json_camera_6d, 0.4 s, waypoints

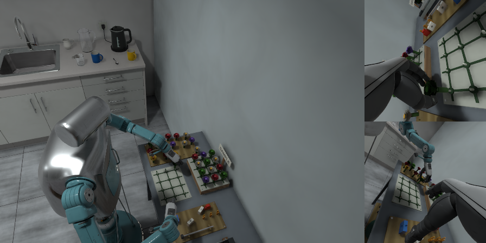R -63 473 1269, -4 51 86, 11 -86 51, 96, tips 15 -12 123, 21 106 124, 4 106 125. L -43 268 1623, 14 48 87, -81 -45 37, 36, tips 15 -20 124, 21 -72 126, 4 -70 125. Base. Camera 1424, 6 -71 -70
{"right": {"position": [-0.063, 0.473, 1.269], "rotation": [-0.993, -0.117, 0.028, 0.115, -0.855, 0.506], "gripper": 0.096, "thumb": [0.015, -0.012, 0.123], "index": [0.021, 0.106, 0.124], "middle": [0.004, 0.106, 0.125]}, "left": {"position": [-0.043, 0.268, 1.623], "rotation": [-0.568, 0.756, -0.326, -0.812, -0.448, 0.375], "gripper": 0.036, "thumb": [0.015, -0.020, 0.124], "index": [0.021, -0.072, 0.126], "middle": [0.004, -0.070, 0.125]}, "base": [0.000, 0.000, 0.000]}

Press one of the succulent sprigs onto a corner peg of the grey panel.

{"right": {"position": [-0.062, 0.473, 1.269], "rotation": [-0.993, -0.117, 0.028, 0.115, -0.855, 0.506], "gripper": 0.096, "thumb": [0.015, -0.012, 0.123], "index": [0.021, 0.106, 0.124], "middle": [0.004, 0.106, 0.125]}, "left": {"position": [-0.043, 0.271, 1.627], "rotation": [-0.544, 0.795, -0.269, -0.813, -0.421, 0.402], "gripper": 0.032, "thumb": [0.016, -0.022, 0.124], "index": [0.020, -0.069, 0.125], "middle": [0.004, -0.069, 0.125]}, "base": [0.000, 0.000, 0.000]}
